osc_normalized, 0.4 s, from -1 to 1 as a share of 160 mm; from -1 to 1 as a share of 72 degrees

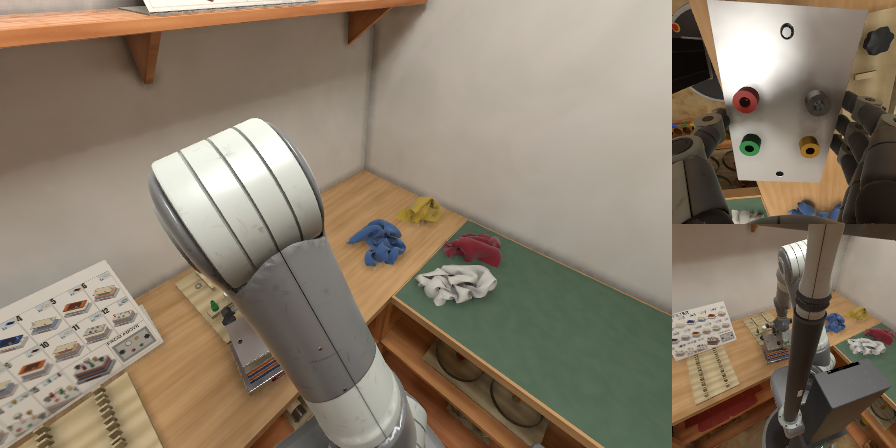R 444 20 1007, 0 0 -100, 100 0 0, 124, tips 0 -76 176, 30 71 178, 0 71 178, -30 71 178. Base. Head -35 41. Camera 10 109 1719, 62 -43 -66, -57 -82 0

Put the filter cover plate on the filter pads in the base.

[-0.006, 0.000, -0.023, 0.000, 0.000, -0.005, -0.43, 0.000, 0.000, 0.000, 0.000, 0.000, 0.000, 0.000, 0.000, 0.000, 0.000, 0.000, 0.000, 0.000, 0.000, 0.000, 0.000, 0.000]
